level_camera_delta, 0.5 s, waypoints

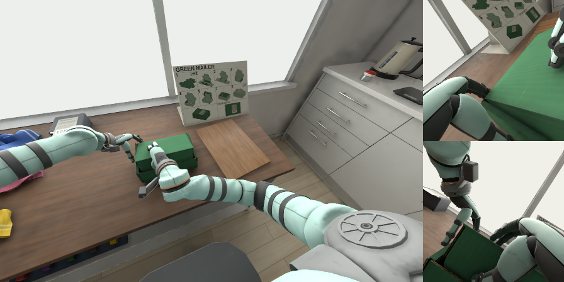R -187 447 294, -47 81 37, -28 -53 80, 57, tips 11 5 104, 18 74 106, 3 75 105. L -276 494 360, 34 94 -3, -11 0 -99, 79, tips 13 9 104, 18 -78 107, 4 -87 105. Base. Head -22 39. Camera 1314, 5 75 66, 100 -7 0

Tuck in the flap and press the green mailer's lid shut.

R503507486467504477502t501498500i500501500m500500500 L501501499500500500499t500500500i500499500 B500500500
